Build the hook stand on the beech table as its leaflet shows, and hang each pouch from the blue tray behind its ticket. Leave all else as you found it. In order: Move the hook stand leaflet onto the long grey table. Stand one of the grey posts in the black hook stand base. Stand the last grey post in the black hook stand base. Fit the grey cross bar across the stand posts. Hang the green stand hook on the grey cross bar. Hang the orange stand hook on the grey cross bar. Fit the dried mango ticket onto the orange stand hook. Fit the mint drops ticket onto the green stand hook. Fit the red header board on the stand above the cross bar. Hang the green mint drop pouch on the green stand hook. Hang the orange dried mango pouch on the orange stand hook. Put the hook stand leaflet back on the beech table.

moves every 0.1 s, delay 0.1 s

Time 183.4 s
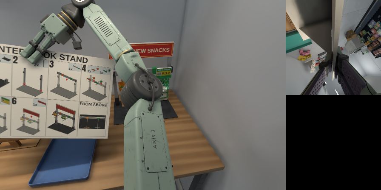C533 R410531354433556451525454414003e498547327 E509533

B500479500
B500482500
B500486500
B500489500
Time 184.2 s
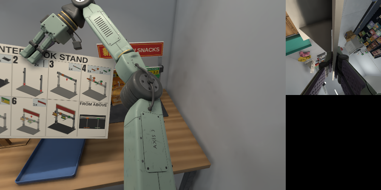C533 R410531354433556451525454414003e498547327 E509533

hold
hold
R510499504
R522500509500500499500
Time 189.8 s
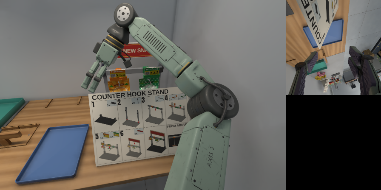C533 R450554350448583479502476403070e544550317 E509533

R469490475511509495500e493484496
R478493480506506497500e492489499
R484496485e492498503
R491498492e494504505
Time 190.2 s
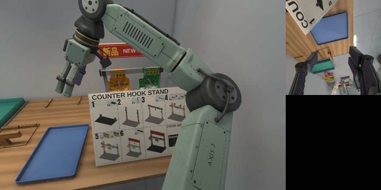C533 R441551342451587492493487401070e542545316 E509533

hold
hold
hold
hold
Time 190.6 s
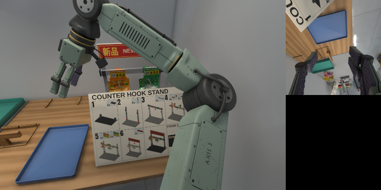C533 R439550341451587492493486401070e540545317 E509533

hold
hold
hold
hold
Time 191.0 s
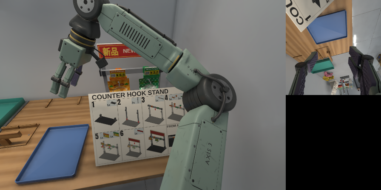C533 R439550341451587492493486401070e540546317 E509533

hold
hold
hold
hold
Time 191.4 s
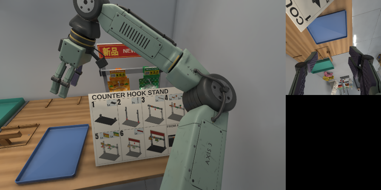C533 R439550341451587492493486401070e540546317 E509533

done
